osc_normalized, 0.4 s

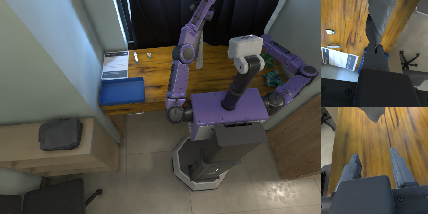R 541 -205 191, 0 88 -47, 100 -1 -1, 50. L 547 50 444, 0 17 -98, -99 -11 -2, 2. Base. Camera -342 318 1179, 47 0 -88, -8 -100 -4

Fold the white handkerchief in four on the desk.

[0.000, 0.000, 0.000, 0.000, 0.000, 0.000, -0.07, -0.006, -0.009, 0.008, 0.096, 0.022, -0.112, 1.00, 0.000, 0.000, 0.000]
